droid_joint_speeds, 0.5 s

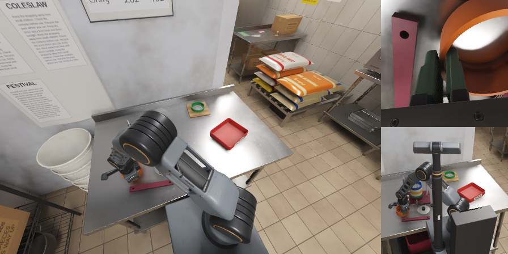R joints -46 42 104 0 34 -61, 378 325 46, 1 0 -100, 96 29 1, 8. Torso joints 581. Base. Head -18 48. Camera 14 142 747, 63 -21 -75, -31 -95 0

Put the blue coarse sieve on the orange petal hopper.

[0.00, 0.00, 0.00, 0.00, 0.00, 0.00, 0.72, 0.000, 0.000, 0.000, 0.000, 0.00, 0.00]
